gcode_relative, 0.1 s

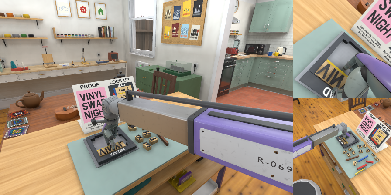R 757 282 42, -42 -7 -91, 90 15 -42, 26, tips 15 16 122, 15 79 123, 6 36 87, -9 31 78, -19 33 71. Base. Camera 144 388 550, 83 -40 -38, -43 -90 1

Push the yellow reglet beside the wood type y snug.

G91 G1 X-0.6 Y-0.4 Z-0.2 A0.0 B0.0 C0.0 S26.1
